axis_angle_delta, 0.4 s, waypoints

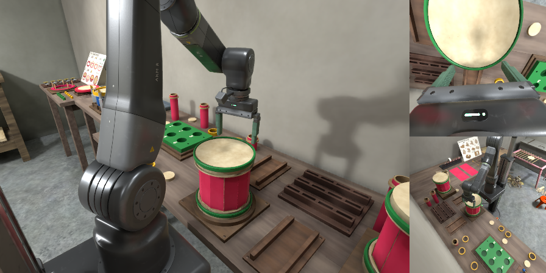R 462 72 1070, -1 0 -100, -26 97 0, 110. Base. Camera -60 -371 1401, 59 67 -44, 74 -67 -2

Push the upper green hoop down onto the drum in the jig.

position: -0.1 0.0 -1.9; rotation: 0.14 -0.38 0.91 0.3
base: 0.0 0.0 0.0
